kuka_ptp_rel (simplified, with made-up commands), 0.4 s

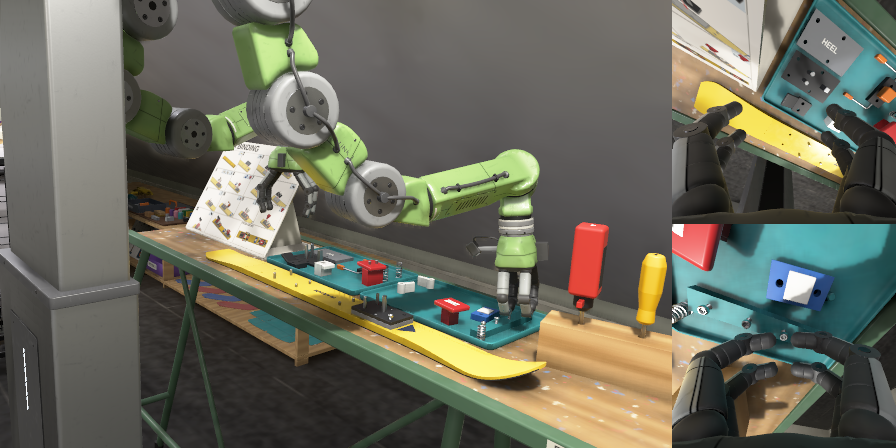R joints 12 16 18 65 134 118 105, 561 -333 885, 4 -13 -99, 93 38 -1, 14, tips 18 -15 131, 18 15 130, -18 15 130, -18 -15 130. L joints 8 -24 79 54 125 141 -123, 469 251 996, 0 0 -100, 49 -87 0, 94, tips 18 55 147, 18 -55 147, -18 -55 147, -18 55 147. Torso joints 813. Base. Camera -366 -865 1249, 65 73 -20, 75 -66 4

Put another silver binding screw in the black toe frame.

R: PTP_REL {A1 0.03, A2 0.05, A3 -0.21, A4 -0.13, A5 0.25, A6 -0.44, A7 0.24}
R: GRIP(12.1)
R: SET_thumb({thumb_x 0.0, thumb_y 3.0, thumb_z 0.0})
R: SET_index({index_x 0.0, index_y -2.6, index_z 0.0})
R: SET_middle({middle_x 0.0, middle_y -2.1, middle_z 0.0})
R: SET_ring({ring_x 0.0, ring_y 1.7, ring_z 0.0})
L: GRIP(94.2)
